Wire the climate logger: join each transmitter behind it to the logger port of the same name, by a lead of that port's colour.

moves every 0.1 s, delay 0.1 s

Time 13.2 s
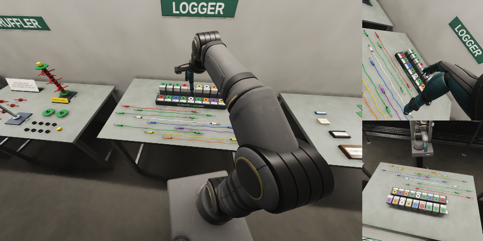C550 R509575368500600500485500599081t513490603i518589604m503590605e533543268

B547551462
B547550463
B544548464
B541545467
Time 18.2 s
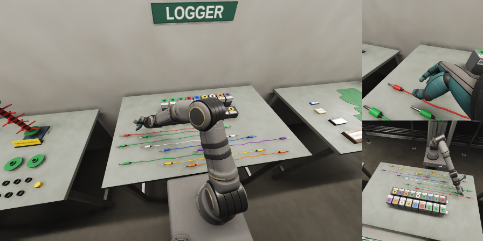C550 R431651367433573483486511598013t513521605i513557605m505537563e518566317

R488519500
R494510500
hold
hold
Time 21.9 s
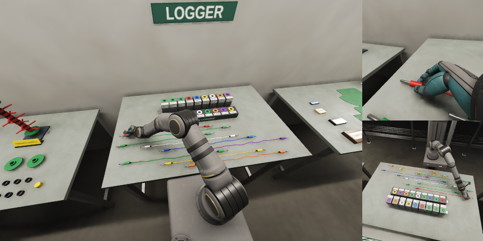C550 R411668366431570484487510599001t513530604i516550605m505537559e501583321

hold
hold
R504494501m500500498
R507485502
R511471505502498497500
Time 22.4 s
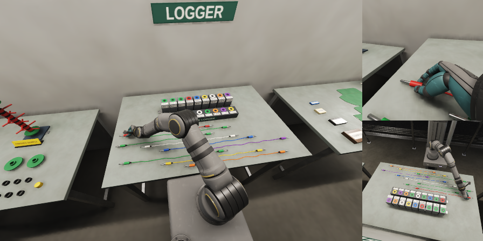C550 R412668365431570484487510599001t513530604i515550605m505537556e502582321

R515461508505496494500t502512496i500488495m500500498
R517459509509492489500t502507498i499492497
R518461510512490486500t503508498m500501498
R518463510514489484500
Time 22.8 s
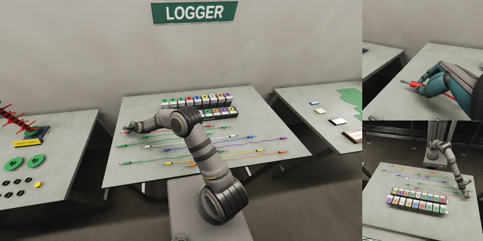C550 R416659367435575484483506598002t512529604i513550605m505537554e503574317

R519464511514488484500i501492498
R520466511514488483500
R522468512514488483500
R523469512515488483500
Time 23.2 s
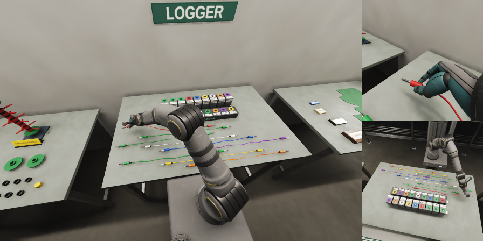C550 R422648371451587489471496596003t514529605i513551606m505538553e503566308

R523470512515488483500
R524471512515488483500t500508497
R524472512514488483500
R524473512514488484500
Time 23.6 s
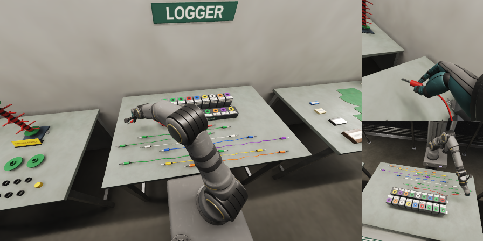C550 R429639375469595498457487589003t514529605i513551606m505538553e504560302

R524473513514488484500
R525475513515488484500
R526477514515488483500
R528479514515488483500
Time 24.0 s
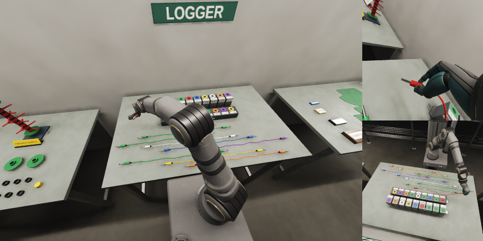C550 R437631379486598511443483580003t513529604i513551606m505538553e506557299

R530482515514488483500
R531485516514488483500
R532490516514488483500
R533494516515488483500
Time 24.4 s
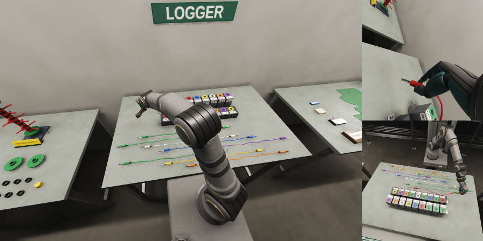C550 R446625384501597525430483569003t513529604i513551606m505538553e509554297

R533497516515488483500
R533500516515488483500
R533504516514488483500
R533509516514488484500t499508498i501491497
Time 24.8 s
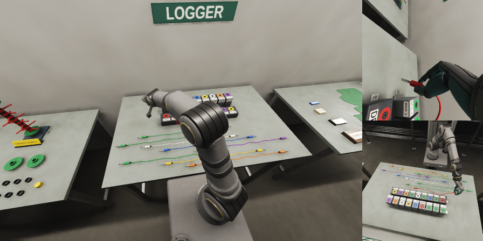C550 R457623389514590542419487557003t513529604i513551606m505538553e512553297

R532514516514488484500
R531522515514488484500
R529530514513489485500
R523538511510492489500
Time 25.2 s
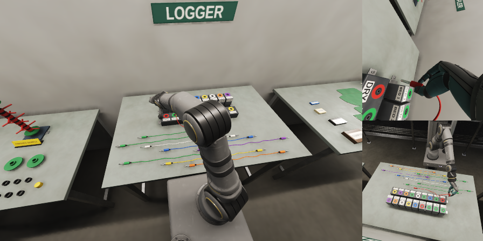C550 R467627395523579557410494544003t512529604i513550605m505538553e513553298

R516542508
R510537505503498497500
R506528503
R503517501
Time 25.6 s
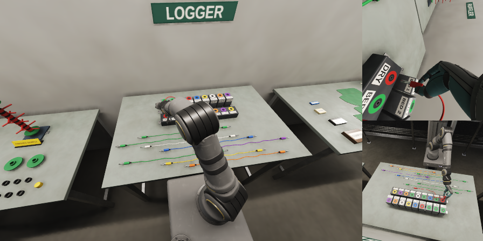C550 R473639398526571565407500537003t512529604i513550605m505538553e508557301

hold
hold
hold
hold
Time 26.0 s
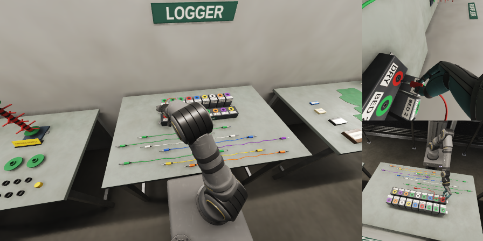C550 R473643398526571566407500537003t511529604i513550605m505538553e506558302

Rt502508497
hold
R499500498
R498500496
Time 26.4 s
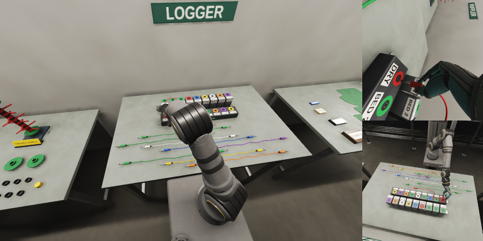C550 R473643398526571566407500537003t512529604i513550605m505538553e506559302

R498501496
R499502498
R500504500
R501506500
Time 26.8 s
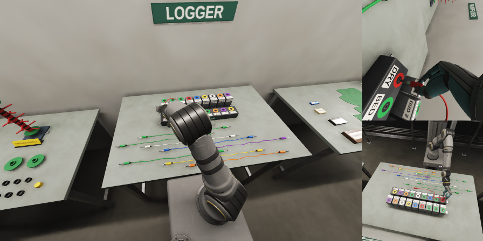C550 R473644397526571566407500537003t512528604i513550605m505538553e505558301

R501507500
R501507500
hold
hold
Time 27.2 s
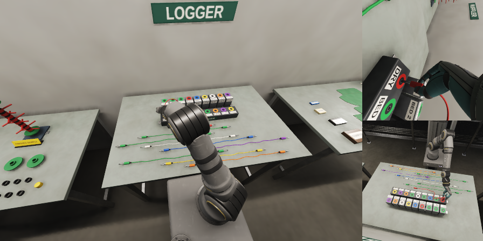C550 R473646397526571566407500537003t512528604i513550605m505538553e504559302

hold
hold
R502501500t502510497i502490496
R503503499t502516495i503484494m500500501
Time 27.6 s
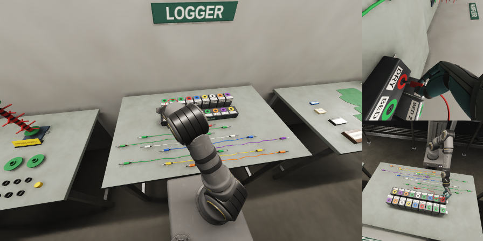C550 R473646397526571566407500537003t512528604i513550605m505538553e504560302

R503506499t503520493i504481492
R502507499500502501500
R502509500501505504500t502519493m500500499
R502510500502507507500t503521492i504479491
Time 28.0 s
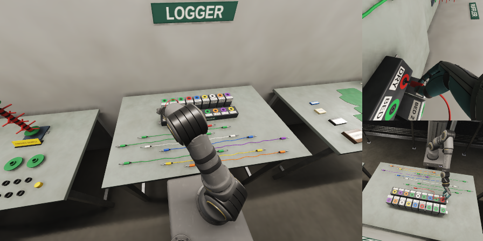C550 R473648397526571566407499538002t512530604i513550605m505538554e503560302

R502510500503508508500t504524489i505475488
R502509501503508508500t505528487i506472485
R502508501503508507500t506531483i507469481
R502509501502508506500t508534480i508466478
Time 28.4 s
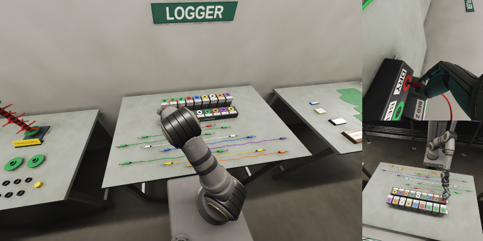C550 R473650397526571566411490545001t510530604i513549605m505538552e499562302

R502509500502507505500t509537477i509464474
R503510501501506505500t510536478
R503511501
R503513501t512536478i509464475
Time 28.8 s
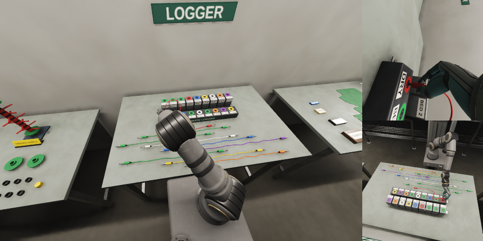C550 R473651397526570566415483551000t508531603i513549605m505538552e496564301

R503514501499501500500
R503516501t511536478
R503514501
R503513501
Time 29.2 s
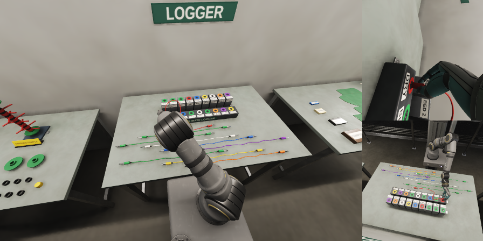C550 R473653397526570566416482551000t507531603i513549605m505538552e495566301

hold
R504510502498499498500t509529486i506472484
R503505502497495494500t505510497i502490497
R503500503495490489500t503499500i500502500
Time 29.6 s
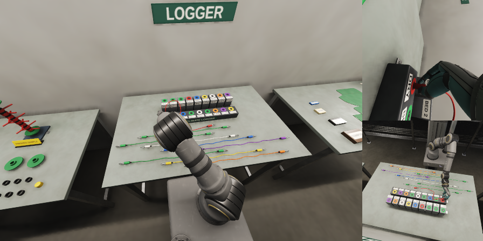C550 R473654397525570567416482551000t504532603i514548604m505538552e494567302

R503499503495490490500t502498500i499502500
Rt502498500i499502500
Rt502498500i500502500
Rt502493501i500505500m500500501
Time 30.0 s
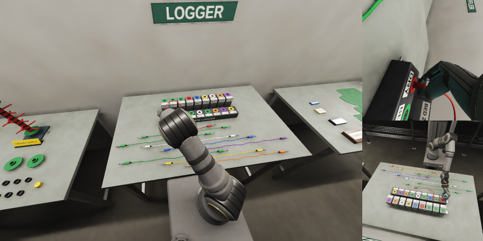C550 R473654396526571566410492543004t505528603i513552605m505538552e498565303

Rt505492501i500508500m500500502
R501499500t505494501i500508500m500498506
Ri499503501m500499507
R500498500500500499500t503499500i500499500m500499506
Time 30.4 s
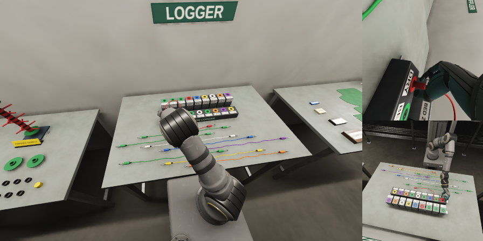C550 R474654397526571566410493543014t510521604i513560605m505536557e498565303

R500492501499498498500m500500504
R500484501499496496500i500498500
R501479502498495495500
R501477502498495495500
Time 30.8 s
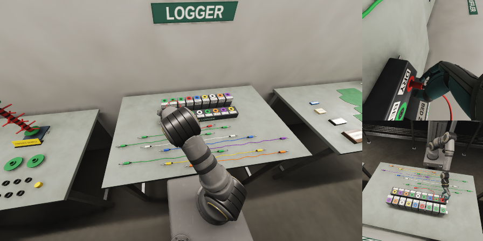C550 R473651397526571566409496541014t513521604i513558605m505536562e499563303

R501483502498496496500
hold
hold
hold
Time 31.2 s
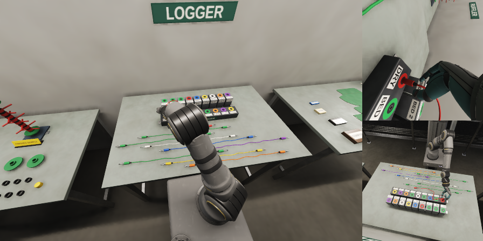C550 R473646397526571566407500537014t513521604i513558606m505536562e504560302

hold
hold
R497495491
R493488481
R489477470
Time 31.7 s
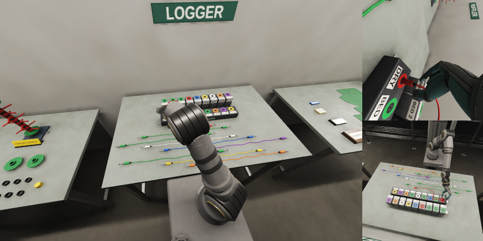C550 R473646396526571565407500537014t513521604i513558606m505536562e504559302

R489468465500502500500
R501465466500508500500
R516469471500514500500
R533481480500520500500
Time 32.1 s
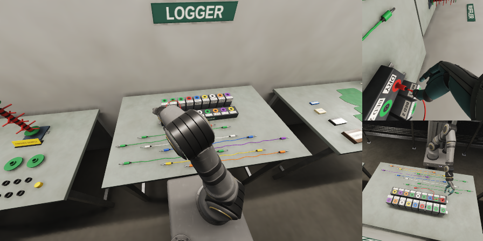C550 R471636386529570565409500541014t513521604i513558606m505536562e504554291

R546493490500523501500
R553502497500525501500
R557508502500525500500
R557510503500525500500
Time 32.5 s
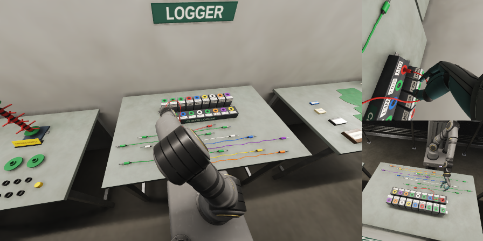C550 R485634382543571556421500561014t513521604i513558606m505536562e500553279

R558512504500525499500
R558512503501525499500
R558513504501525499500
R558512504501525500500
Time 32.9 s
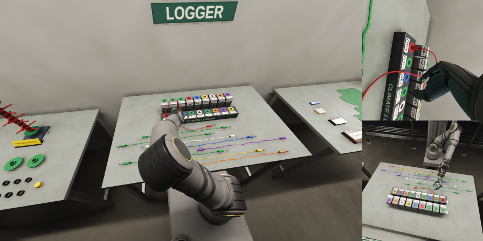C550 R503638382557571542440500580014t513521604i513558606m505536562e492558277

R559512504500525500500
R559511503500525500500
R559510503500525500500
R557508503500522500500
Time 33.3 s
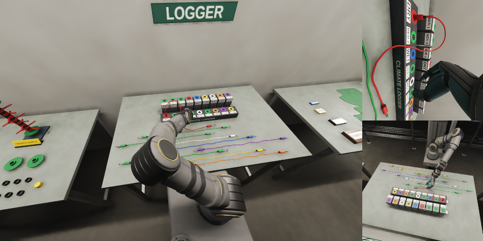C550 R522642382566571526464500593014t513521604i513558606m505536562e485566281

R553506503500518500500
R544504503500512500500
R534502502
R521500501
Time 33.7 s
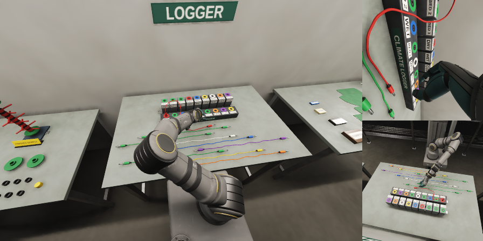C550 R537644383569571513482500598014t513521604i513558606m505536562e484570288

hold
hold
hold
hold
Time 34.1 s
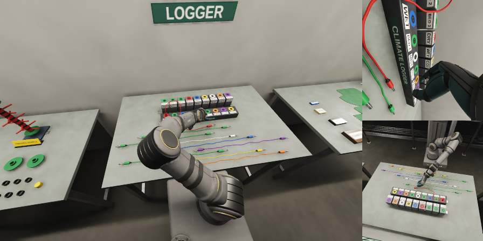C550 R541644383570571512483500599014t513521604i513558606m505536562e486569291

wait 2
R504508500500499500500
R507517501500498500500
R511527501500497500500
R514533501500496500500
R515536501500495500500
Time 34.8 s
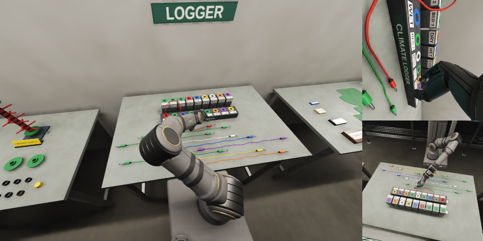C550 R543648383570571513482500598014t513521604i513558606m505536562e487569294

R514537501500494500500
R513538500500494500500
R511537500
R507532500499497501500
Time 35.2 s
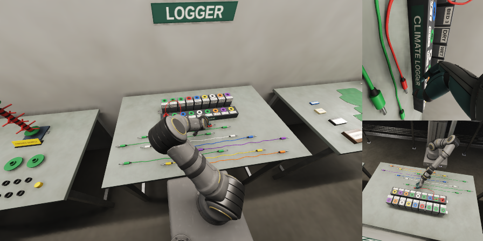C550 R547659383569570517476500597014t513521604i513558606m505536562e491571303

R504525500
R502516500
hold
Rt500500501
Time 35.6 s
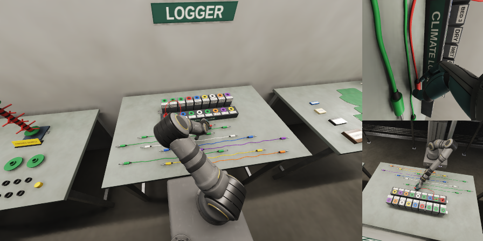C550 R549668383568571518474500596014t512521604i513558606m505536562e492575308

Rt501501501i500496500
R502502500500500500500t502504501i501494500
Rt502505500i501493500
R502502500t502506500i501492500
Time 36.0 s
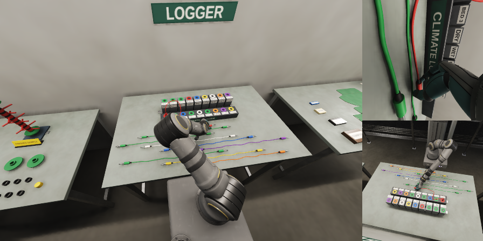C550 R549668383568571519474500596013t511521605i512557606m505536562e492576309

Rt501506500i501492500
Ri502490499
Rt501505500i502488499
hold
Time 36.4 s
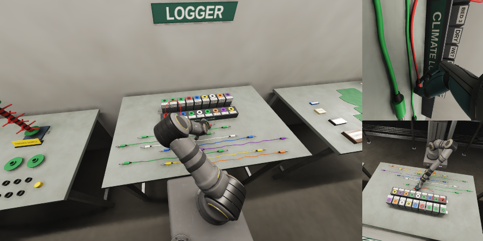C550 R549668384568570519473499596004t512528605i512553607m505536562e492576309

Rt501506498i502489497
Rt502511496i503484495m500500498
Rt502515494i504481492m500500497
Ri503481493
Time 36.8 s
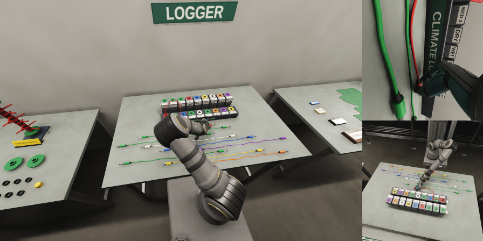C550 R549668384568570519473499596002t513529605i513551607m505536561e492576309

Ri502480492m500500497
hold
Rm500500497
hold
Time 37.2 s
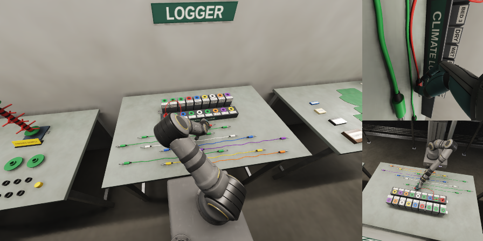C550 R549668384568570519473499596001t513529604i513550607m506536556e492576309

hold
R500494501m500500498
R498484504499501501500
R495470508501503505500
R493460512503505510500t501511497i502486495m500501498
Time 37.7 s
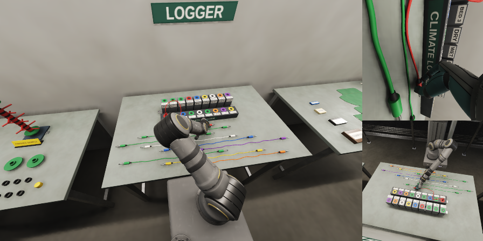C550 R548666384568571519474500597002t512529604i513549606m506536555e492575308

R493457513504508515500t501507498i501489497m500501499
R493458514505510519500
R493461514505511521500t502509498i502490497m500500501
R493462514506512522500
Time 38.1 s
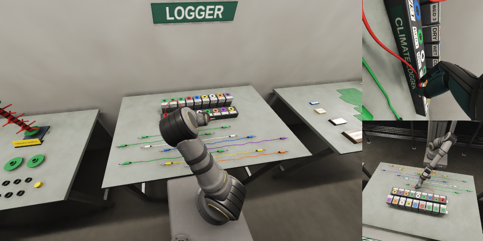C550 R545653388557580517483492598003t512527605i513549607m506537553e498565304

R493463515506512523500
R492464515507512523500
R492465516507512523500
R491465517506512523500
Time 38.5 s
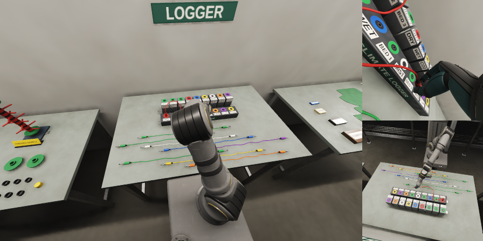C550 R542642393538591516499483599003t513527605i514549607m506537554e506557300

R491466517506512522500
R491466517506512522500
R491467517506512522500
R490467517507512523500
